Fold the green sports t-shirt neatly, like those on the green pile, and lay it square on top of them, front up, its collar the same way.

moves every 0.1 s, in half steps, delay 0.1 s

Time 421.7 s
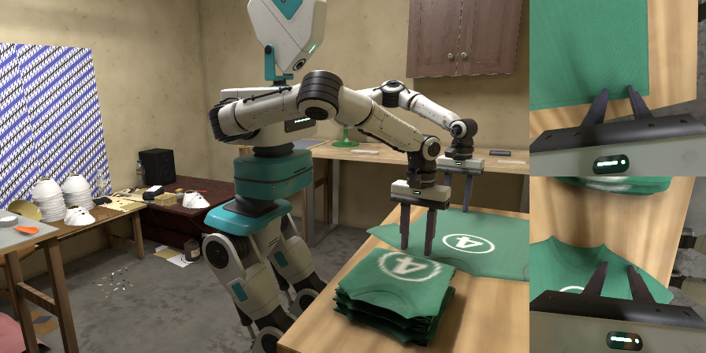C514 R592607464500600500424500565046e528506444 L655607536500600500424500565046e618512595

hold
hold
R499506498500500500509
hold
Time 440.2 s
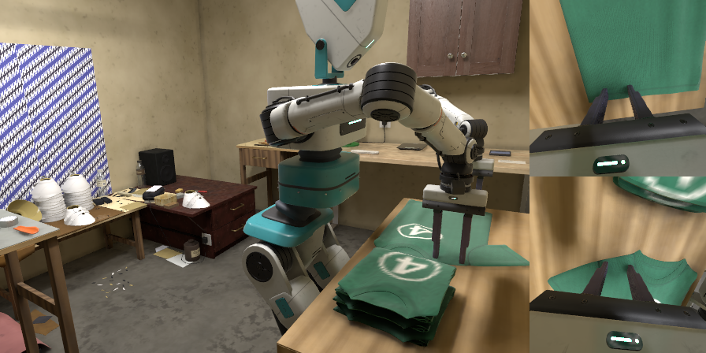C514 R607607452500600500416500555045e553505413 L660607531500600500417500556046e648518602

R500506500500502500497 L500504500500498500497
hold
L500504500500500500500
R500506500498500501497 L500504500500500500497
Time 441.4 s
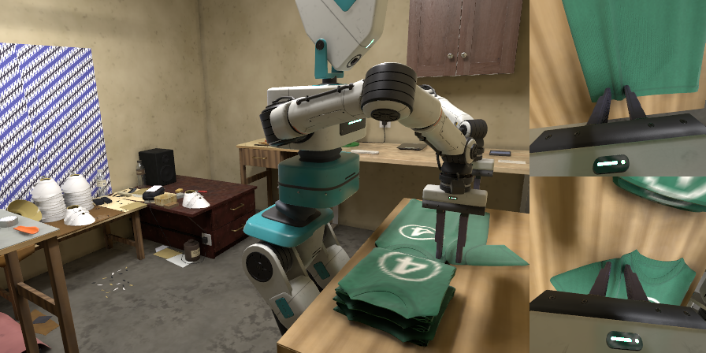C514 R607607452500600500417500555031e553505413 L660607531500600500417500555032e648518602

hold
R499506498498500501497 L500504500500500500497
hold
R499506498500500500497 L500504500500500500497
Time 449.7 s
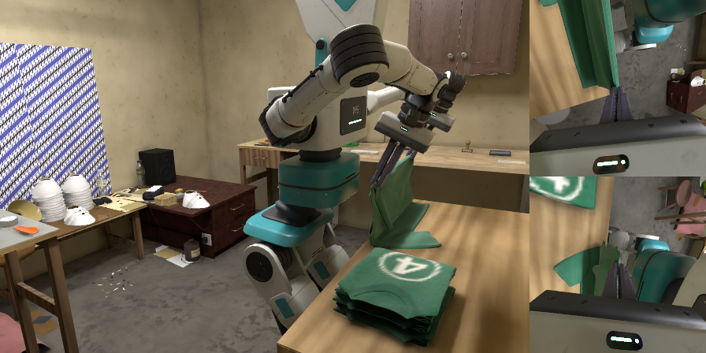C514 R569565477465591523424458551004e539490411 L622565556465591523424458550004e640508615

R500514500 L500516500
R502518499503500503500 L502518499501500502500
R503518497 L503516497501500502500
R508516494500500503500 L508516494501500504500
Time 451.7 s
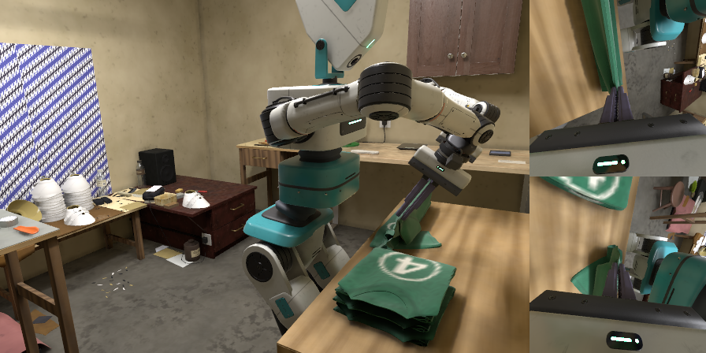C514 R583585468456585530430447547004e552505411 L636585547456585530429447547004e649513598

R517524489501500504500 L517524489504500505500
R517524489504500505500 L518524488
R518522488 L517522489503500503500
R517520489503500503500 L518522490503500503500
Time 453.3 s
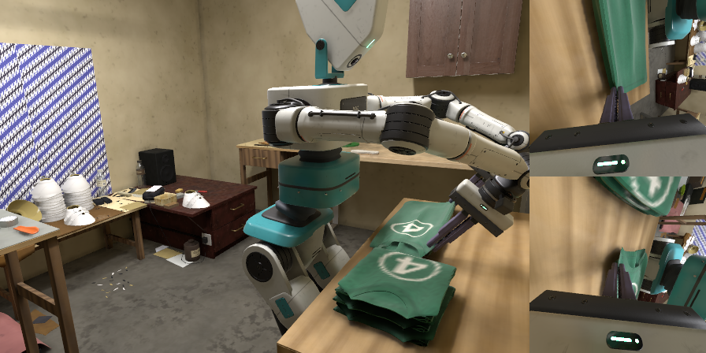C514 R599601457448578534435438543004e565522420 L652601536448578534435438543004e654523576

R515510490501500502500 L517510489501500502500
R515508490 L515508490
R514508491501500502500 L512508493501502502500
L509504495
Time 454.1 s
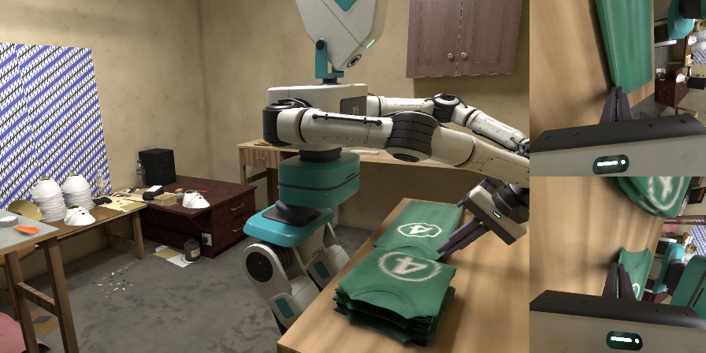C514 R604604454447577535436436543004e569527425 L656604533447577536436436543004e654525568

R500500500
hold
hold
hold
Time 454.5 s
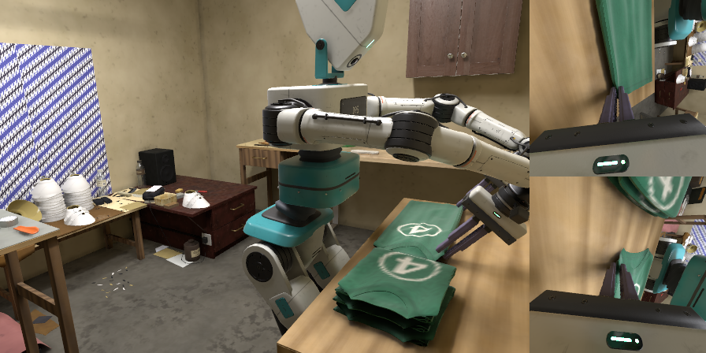C514 R604604454447577535436436543021e569527425 L656604533446577535436436542016e654525568

hold
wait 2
R502500499
R505494496499500498500 L506494498499500498500
R511488494497500497500 L511488494498500494500
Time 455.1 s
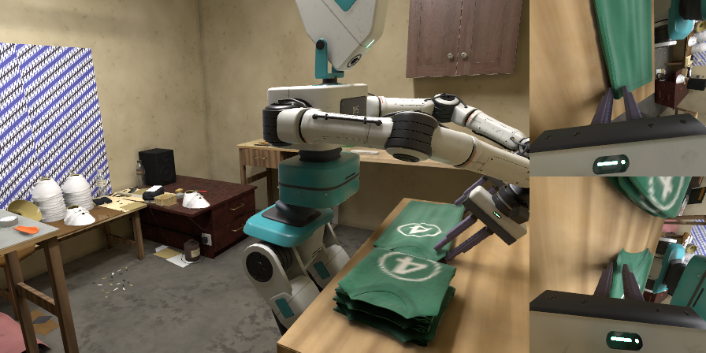C514 R604604454447577535436436543022e569527425 L656604533446577535436436542023e654525568

R512484493495500494500 L512484493496500493500
R512484493495500494500 L512482493495500494500
R511482491496500493500e496474495 L511482491495500494500e501492507
R511480494495500491500 L509482492494500492500e502484509
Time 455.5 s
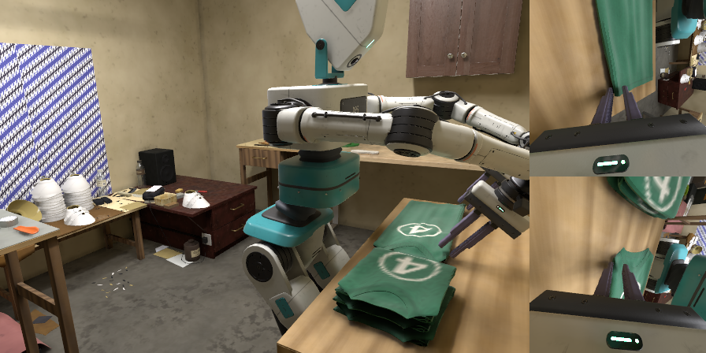C514 R606601452450580533434440544022e569524424 L659601532450580533433440544023e654523569

R506480495491500486500 L506480495491500486500
R505480496488500482500 L506480498488500482500
R505482496485500479500 L506482498487500477500
R506482498482500476500 L506482498484500474500
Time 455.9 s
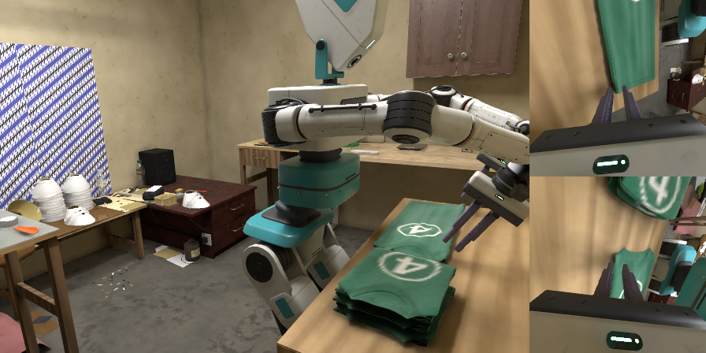C514 R608597451458586528428450548022e565516421 L661596531458586528428450548023e654518575

R505482496483500473500 L505482496482500476500
R502480499484500474500 L502480499482500476500
R500482500485500476500 L500482500482500476500
R500482500485500476500 L498482501484500477500
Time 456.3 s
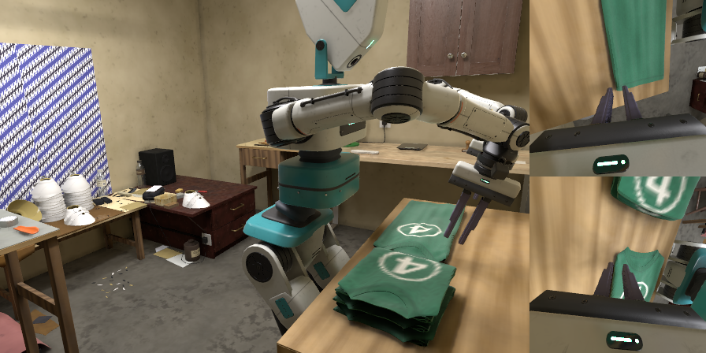C514 R609593451476596516420471553022e558505416 L661592530476596516420471553023e652512588

R497482503485500479500 L497482500485500479500
R495484504486500480500 L496484501486500480500
R494486502488500482500 L495486504488500482500
R494488502490500485500 L494488505490500485500
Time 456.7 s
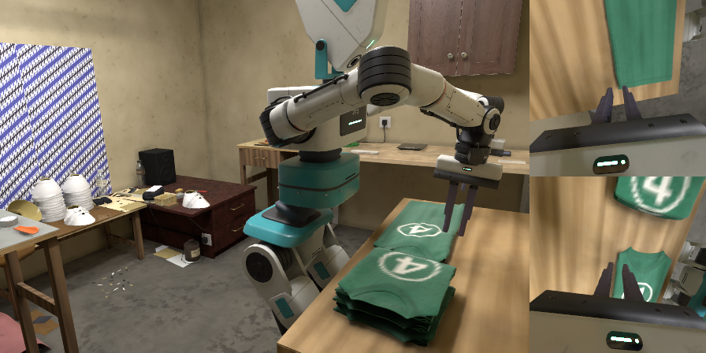C514 R608589451493600504417491555022e551497414 L661589530493600505417491555023e648511600

R497494503495500491500 L496494501495500491500
hold
R500500500 L500500500
hold
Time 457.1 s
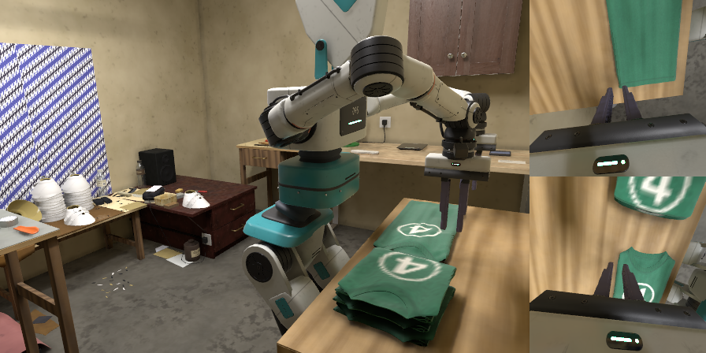C514 R607587452500600500417500555022e548494413 L660587531501600500417501555023e646511604

hold
hold
B495500500
B483500500
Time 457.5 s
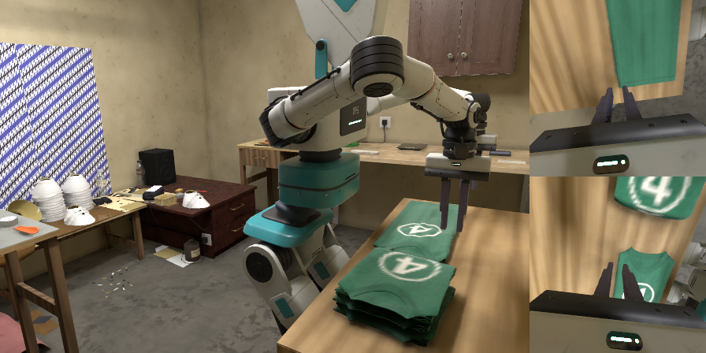C514 R607587452500600500417500555022e548494413 L660587531500600500417500555023e646511604

B468500500
L497498503 B457500500
B455500500
B463500499
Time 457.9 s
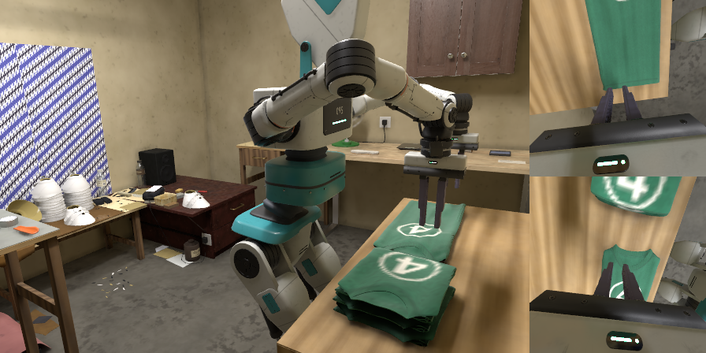C514 R595587460500600500417500555022e538494420 L648587539500600500417500555023e637511611

B479500499
hold
hold
hold
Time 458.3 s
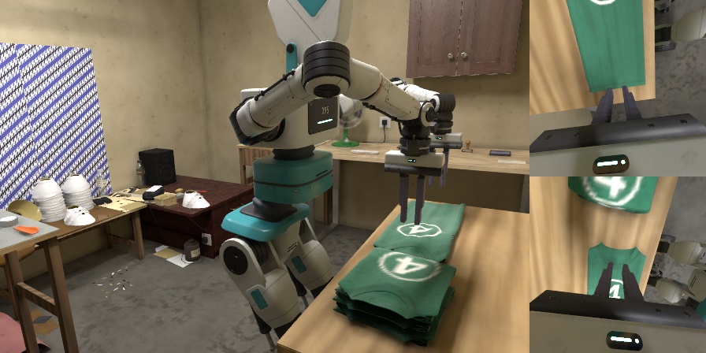C514 R588587464500600500417500555022e529494426 L641587543500600500417500556023e628511617

hold
hold
hold
R498500507500492500534 L502500493500492500534
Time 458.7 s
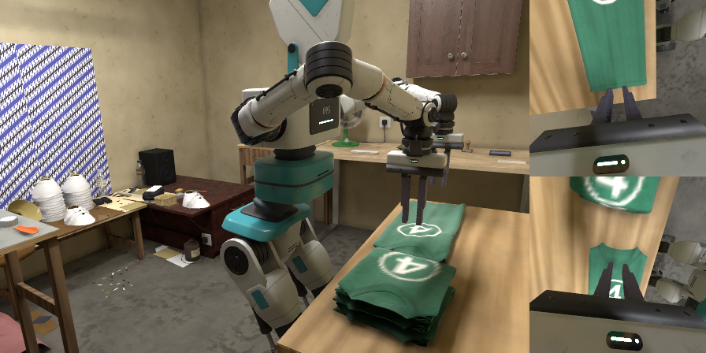C514 R589587464500600500417500556022e529494426 L642587543500600500417500556023e628511616

R496500514500482500500 L503500487500482500500
R496500517500478500500 L503500482500478500500
R498502517500476500500 L503502482500476500500
R497502518500476500500 L503502482500476500500
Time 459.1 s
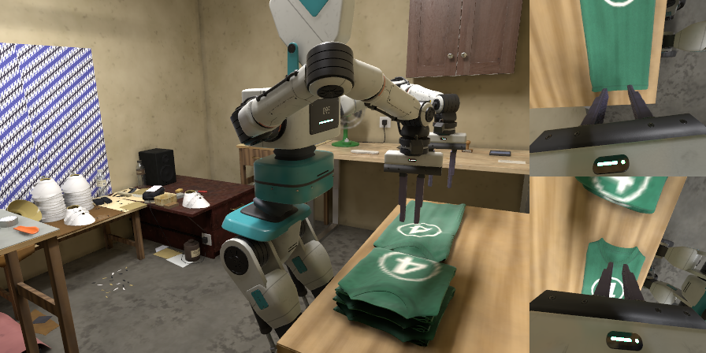C514 R588587467500600500410500544022e530494426 L642587540500600500410500544056e629510614

R497502521500474500500 L503500479500474500500
R498502523500472500500 L502500477499474498500
R498502523500472500500 L502502477499472498500
R498502523500472500500 L501504476500470500500
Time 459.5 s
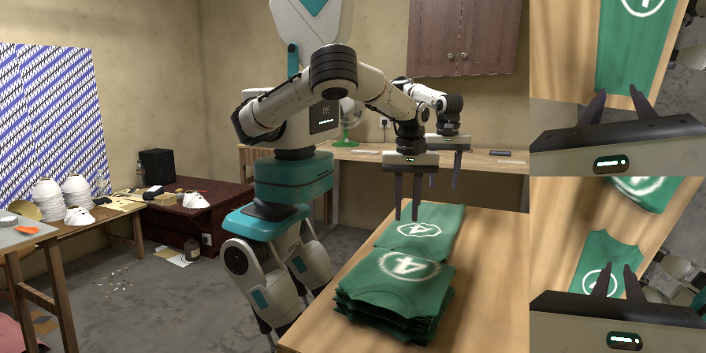C514 R588588471500600500403500525039e532495427 L643587536500600500403500526057e631510610

R499502524500470500500 L500504474500470500500
R500504526500470500500 L500502474500470500500
R502504527500468500500 L500502474500468500500e505494475
R502504527501468502500 L498504473500468500500e504490473
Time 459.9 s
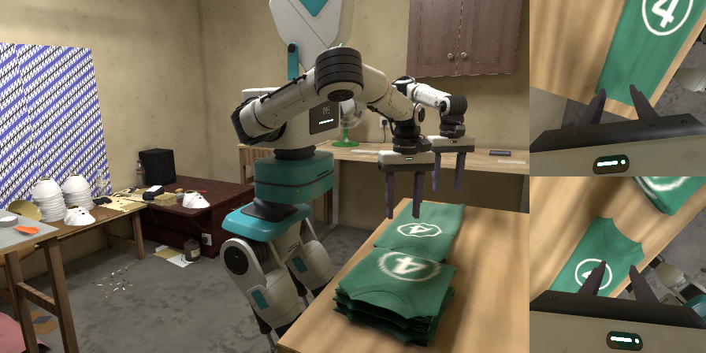C514 R587588477500600500400500503056e535496429 L643588530500600501400500502057e632509604

R502504527501468502500 L498504473499468498500
R503504529500468500500e517500514 L496504473499468498500
R504504527500466500500e517500514 L496506473500466500500
R504506527500466500500e517502514 L496506473500466500500
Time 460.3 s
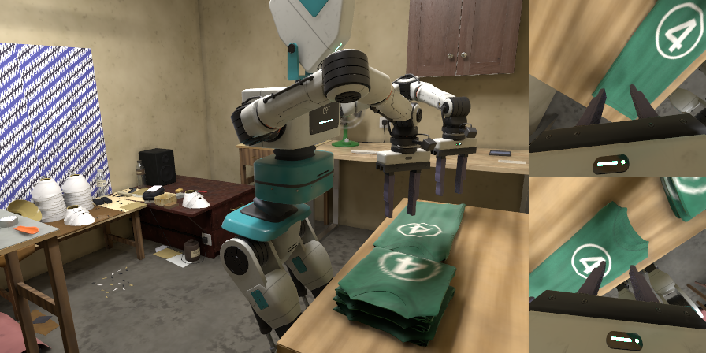C514 R588589483500600500403500478056e539497431 L642589524500600500403500478057e633508598

R506506529502466499500 L494506471500466500500
R507506531502466499500 L491506471498466501500
R509506529500466500500 L491506471497468500500
R510506528500468500500 L491506471499468498500
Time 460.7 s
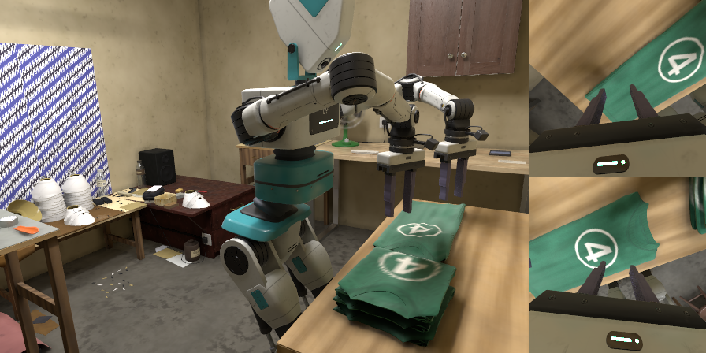C514 R589590489500600500412500453056e543499435 L640590518500600500412500453057e634508592

R510506528500468500500 L490506472500466500500
R509506526500466500500 L488506473500466500500
R510504528500468500500 L490504472500468500500
R512506527500476500500 L490506472500476500500
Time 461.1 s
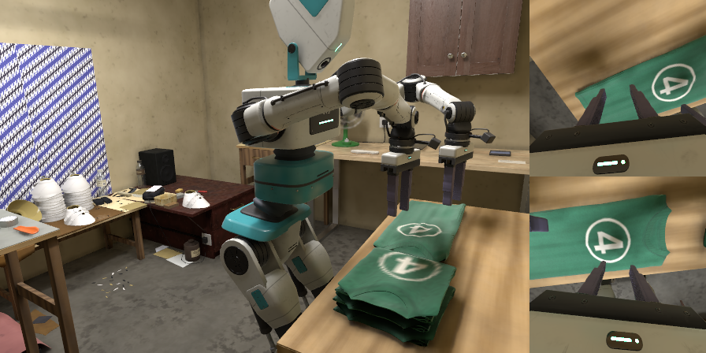C514 R591592495500600500426500432056e547501439 L638592512500600500426500432057e634508586

R513506525500484500500 L487506472500486500500
R512506527502490499500 L487508472500490500500
R513508528502492499500 L486508473499492498500
R513508528500492500500 L486508473499492498500
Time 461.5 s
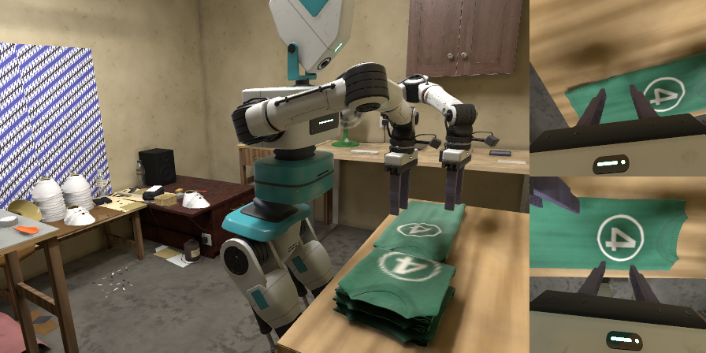C514 R594593501500600500435500424056e551503443 L636593506500600501435500424057e634508579

R514508527500492500500 L487506475500492500500
R513508525500492500500 L487508475500492500500
R515508524500492500500 L486508473500492500500e494496471
R515508524502492499500 L487508475500492500500
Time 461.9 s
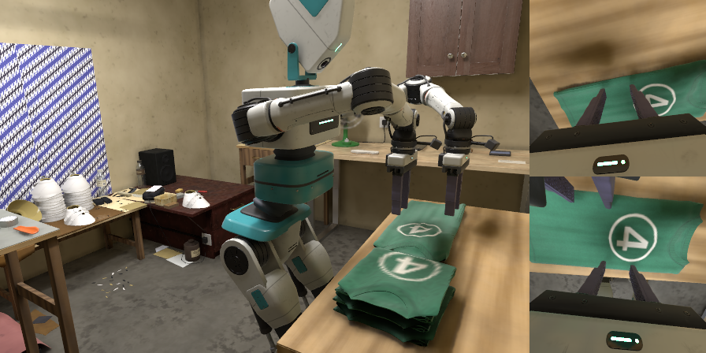C514 R597595507499600500440499420056e555505448 L632595500500600501440501420057e633509573

R513508523502494499500 L487508477498494501500
R512508521500494500500 L487508477498494501500
R511506520499494498500 L489506480500494500500
R507504512 L491504489
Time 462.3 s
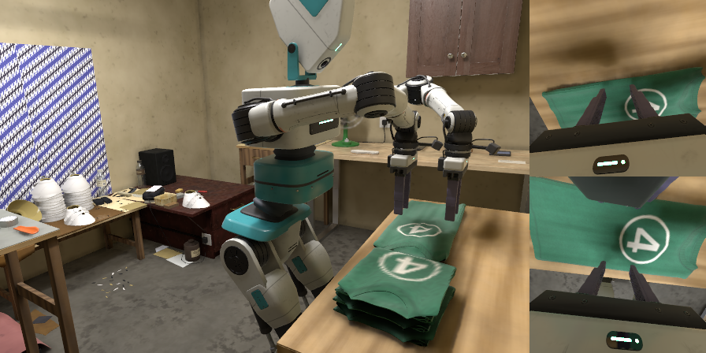C514 R600596512499600500444500417056e558507453 L630597495500600500444500417057e632509568

hold
L500500500
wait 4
R502500499
hold
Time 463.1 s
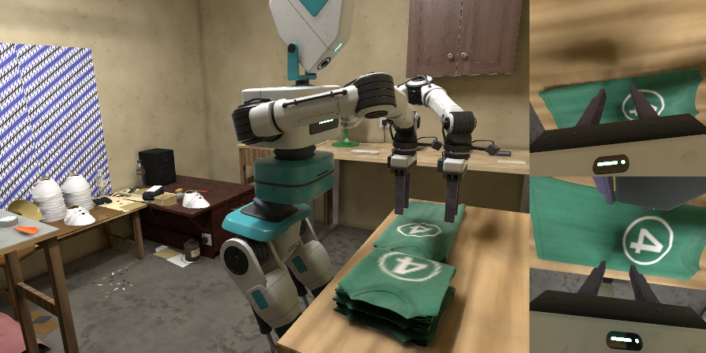C514 R601597513500600500445500417056e559508454 L629597494500600500445500417057e632509566

hold
hold
R500502500 L500502500
R500506500 L500506500
R500512500 L500512500
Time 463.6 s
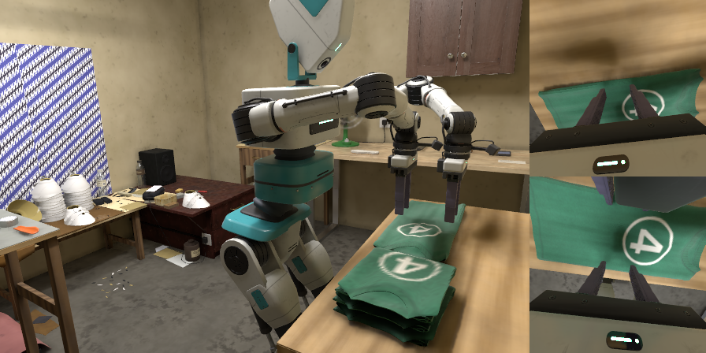C514 R601597513500600500444500417056e559508454 L629597494500600500445500417057e632509566

R500516503 L501518502
R500520503 L501520502
R501522502 L501522502
R500524500 L500522500
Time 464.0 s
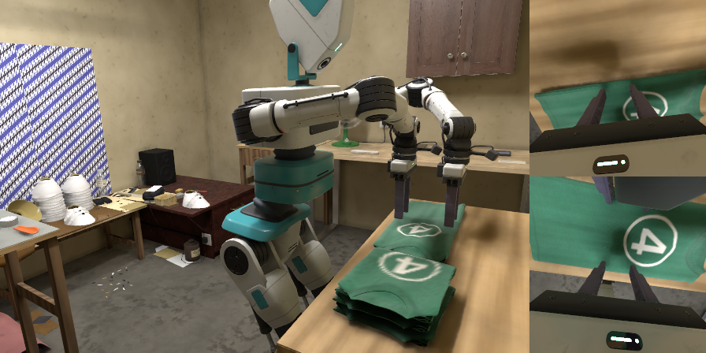C514 R601601513500600500445500417056e560510455 L629601494500600501445500417057e632511566

R500524500 L500522500
R500520500e503506503 L500520500
R501516502e504502507 L500520500
R501512502 L501514502
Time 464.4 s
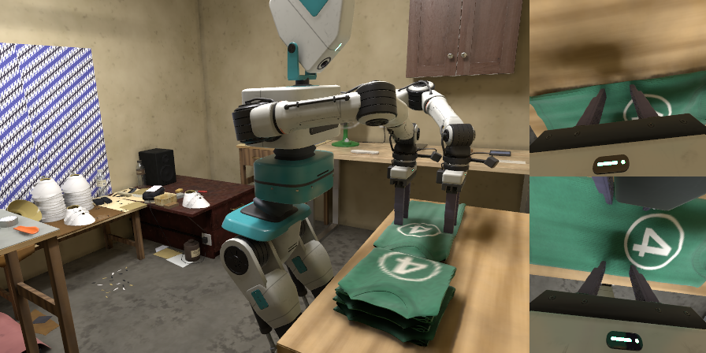C514 R601606513500600500444500417056e561512455 L629606494500600501445500417057e632514565

R500510500 L501508502
L501508502
hold
L501508502500500500500
hold
R500508500501500502497 L501508502500500500497
hold
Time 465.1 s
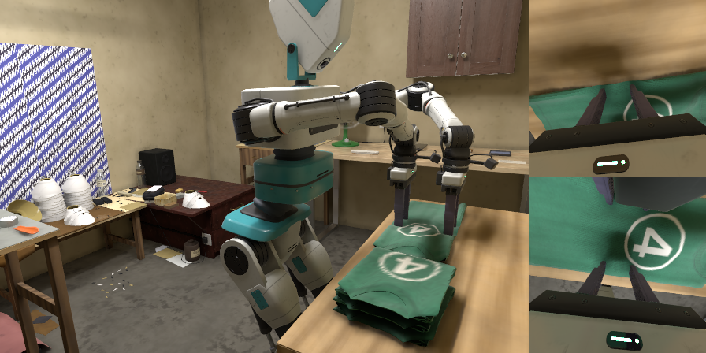C514 R601606513500600500444500417056e561512456 L629606494500600500445500417057e632514565

hold
R500508500500500500508 L501508502500500500508
R500508500500500500508 L501508502500500500508
R500508500500500500508 L500508503500500500508
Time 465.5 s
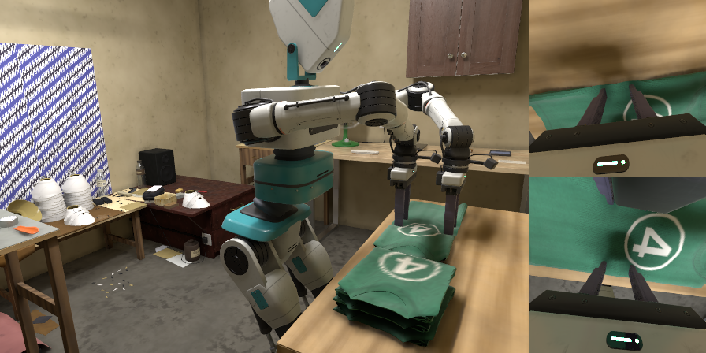C514 R601606513500600500444500417053e561512456 L629606494500600500445500417054e632514565

R500508500500500500508
L501508502501500502508
R500508500501500502497 L501508502501500502497
hold
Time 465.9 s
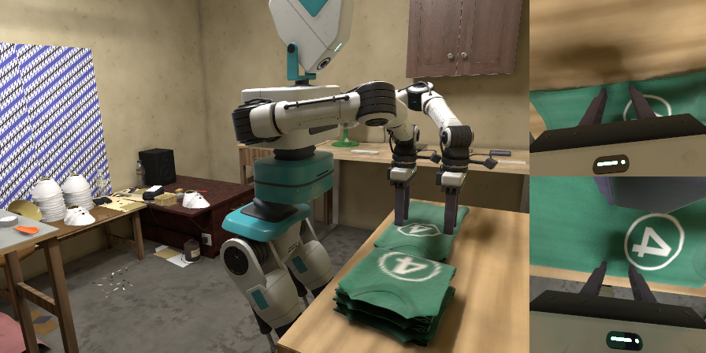C514 R601606513501600500444500417052e561512456 L629606494500600500445500417052e632514565

hold
L500508503500500500496
R499508498498500501497
L501508502501500502497
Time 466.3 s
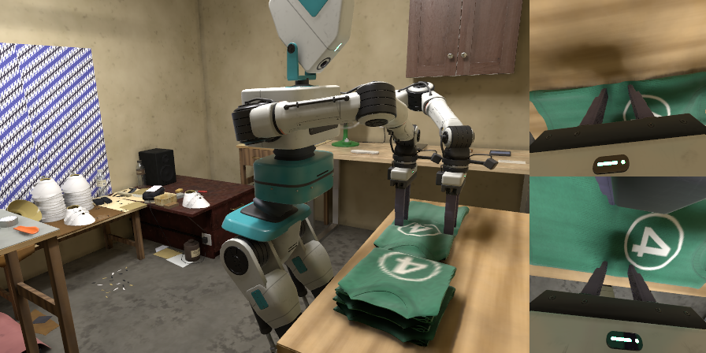C514 R601606513500600501444500417049e561513456 L629606494500600500444500417048e632514566

R499508498500500500497
L498508501500500500497
R499508498500500500497
L500508503500500500497
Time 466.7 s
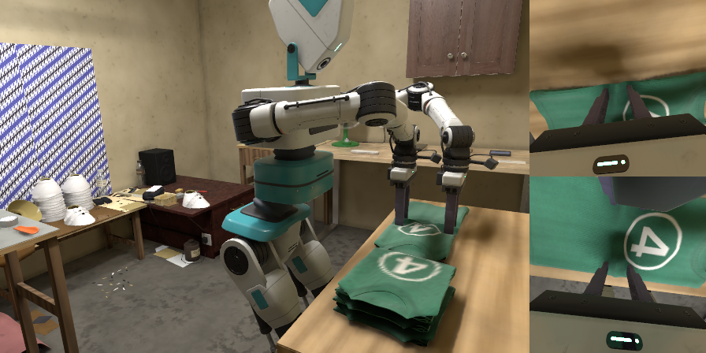C514 R601606513500600500444500417043e561512456 L629606494500600500445500417043e632514565

R499508498498500501497
L501508502501500502497
R500508500501498502497
L500508503503500500497
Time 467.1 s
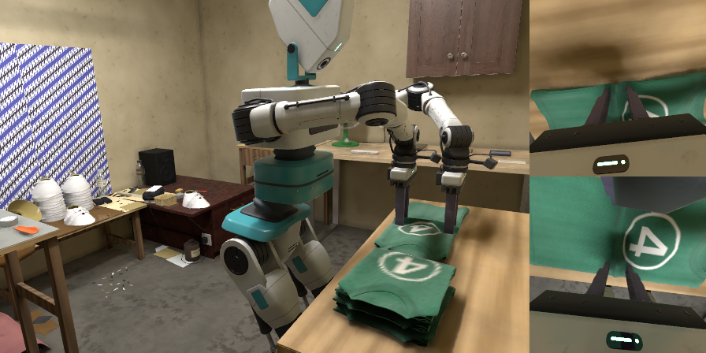C514 R601606513500600500444500417038e561512456 L629606494500600500444500417037e632514566

R499508498500500500497
L500508503500500500497
R499508498498500501497
L501508502500500500497
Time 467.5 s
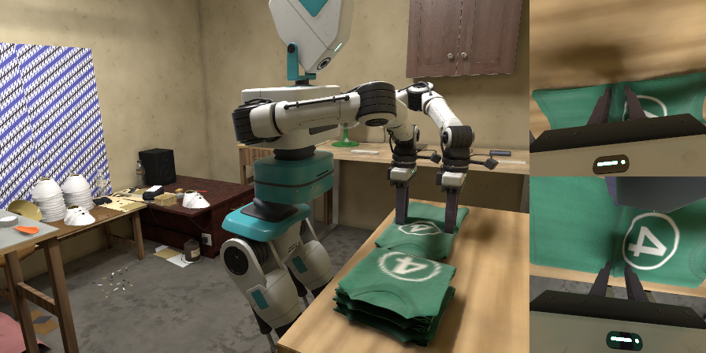C514 R601606513501600500445500417032e561512456 L629606494500600500445500417032e632514565

R499508498501500502497
L500508503501500502497
R499508498500500500497
L500508503500500500497
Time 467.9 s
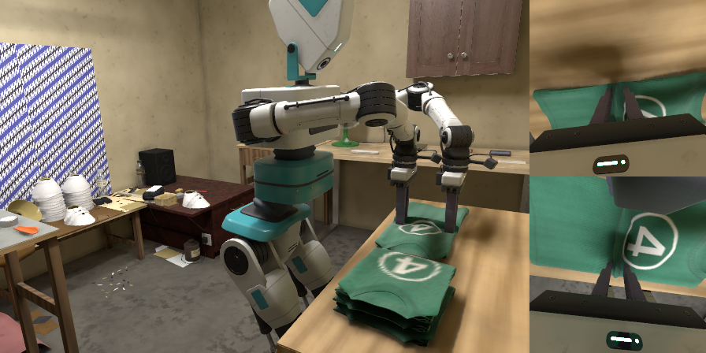C514 R601606513500600501445501417027e561513455 L629606494500600500444500417027e632514566

R499508498498500501497
L501508502503500500497
R499508498500500500497
L498508501500500500497
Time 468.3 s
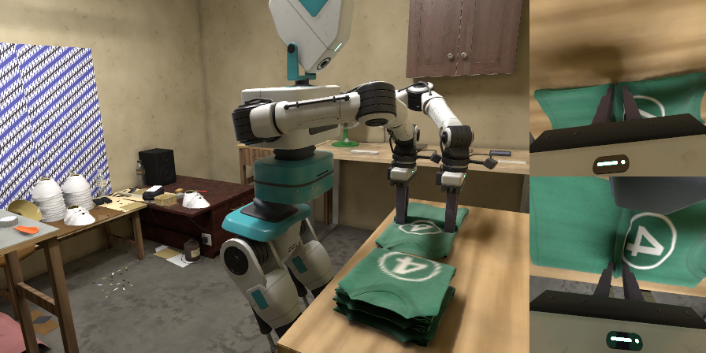C514 R601606513500600500444500417022e561512456 L629606494500600500444500417022e632514565

R499508498500500503497
L500508503501500502497
R499508498500500500497
R499508498500500500500 L501508502500500500497
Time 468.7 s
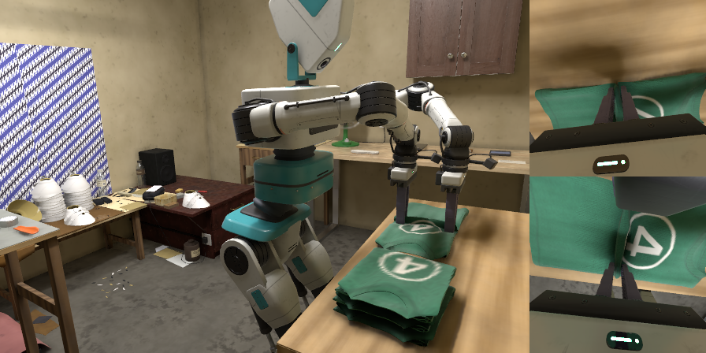C514 R601606513500600500444500417017e561513456 L629606494500600500444500417016e632514565

R499508498498500501497
L500508503501500502497
R499508498500500500497
L501508502502500499497
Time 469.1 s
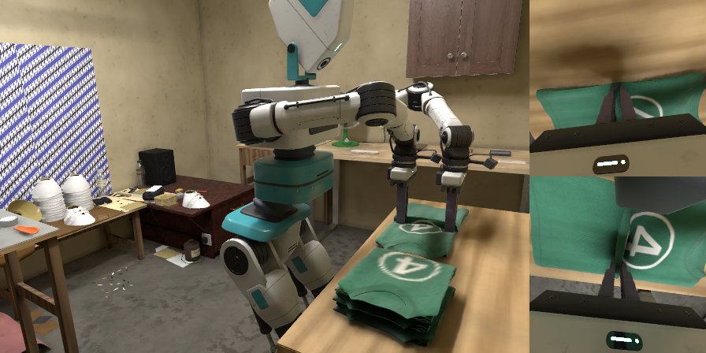C514 R601606513500600500444500417012e561512456 L629606494500600500444500417012e632514565

hold
hold
hold
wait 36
R499502498500500503497 L501502502501500502497
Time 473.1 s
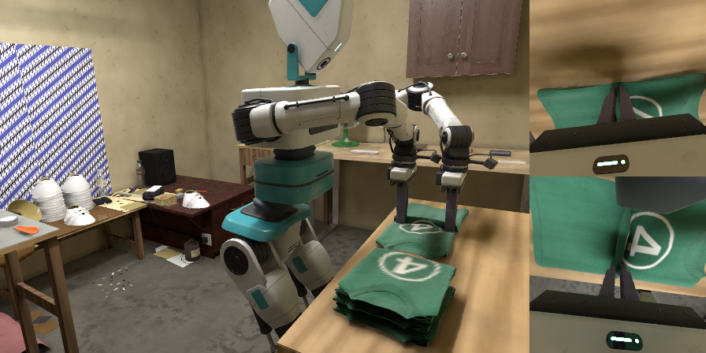C514 R601606513501600500444501417010e561512455 L629606494501600500444500417010e632514565

R497496497500500503497 L500496500
R497492497500500500497 L499490498
R497484497500500500497 L497484497
R496480495500500500497 L497482497
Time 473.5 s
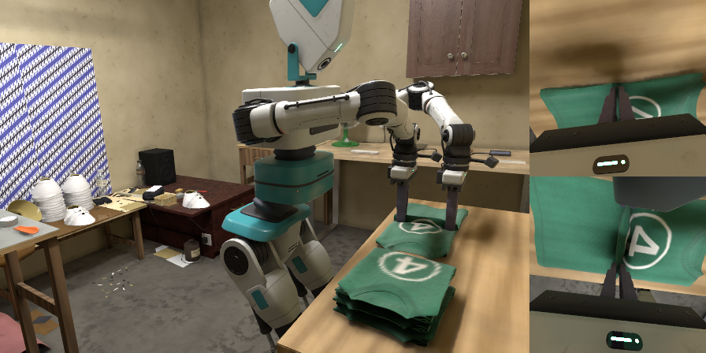C514 R601605513500600500444500417008e560512455 L629605494500600500445500417007e632514565

R496480495 L496480495500500500497
R496478495 L495476494
R496474495 L496474493
R495472491 L496472493
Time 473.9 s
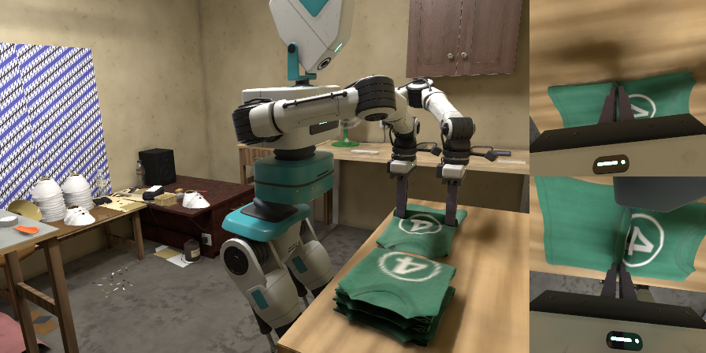C514 R600600512500600500444500417007e559509454 L628600493500600500445500417006e632512565

R494472489 L495472491
R494470489 L494470489
R493466488 L491466486
R490466485 L490464485
